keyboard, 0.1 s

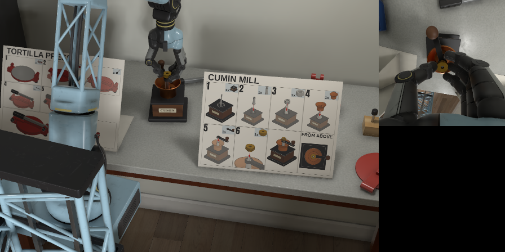R -80 1068 1591, 0 100 0, 100 0 0, 22, tips 0 -22 175, 30 14 176, 0 23 179, -30 14 176. Camera 1237, 0 63 77, 100 0 0

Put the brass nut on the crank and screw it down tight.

> e10 x15 index 0 -1 0 middle 0 -2 0 ring 0 -1 0
